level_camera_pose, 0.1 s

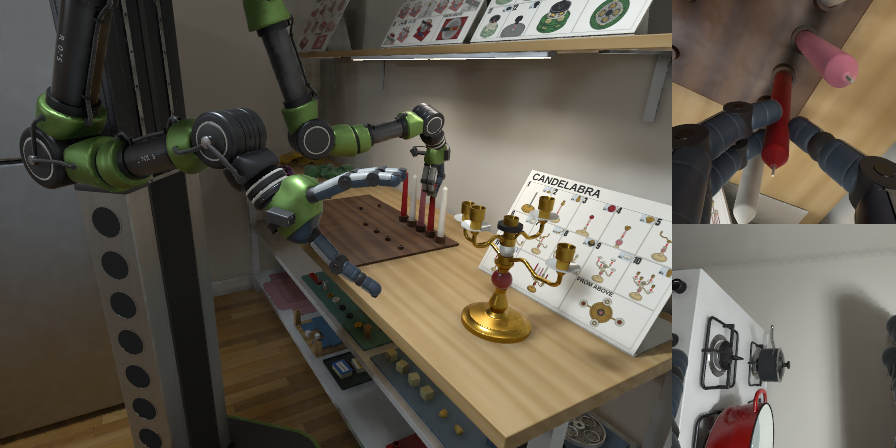R 53 193 471, 90 14 -42, 13 -99 -5, 126, tips 0 -75 146, 12 74 147, -12 74 147. L 303 373 1268, 0 100 0, 67 0 75, 5, tips 0 11 146, 12 -10 146, -12 -13 147. Base. Camera 535, 0 36 93, 100 0 0
R513548368590514458513401495126t500500500i500500500m500500500 L576593567500600500567500575005t500500500i500500500m500500500 B500500500

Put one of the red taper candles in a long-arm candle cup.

R513548368590514458513401494126 L576590567500600500567500575000t500493497i500504499m500509497
